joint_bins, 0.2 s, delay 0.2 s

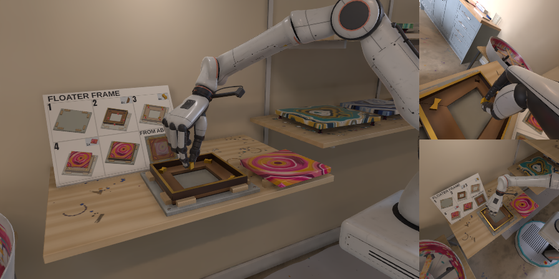R joints -24 31 82 22 79 -124, 560 383 918, 0 6 -100, -29 96 6, 0, tips 22 53 176, 24 77 178, 9 64 89, -14 61 79, -31 59 72. Torso joints 431. Base. Camera -162 773 1240, 80 -52 -30, -55 -84 -2

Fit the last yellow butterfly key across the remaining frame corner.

118 132 126 125 135 117 0 128 128 128 128 128 128 128 128 128 128 128 128 128 128 128 128 128 128 128
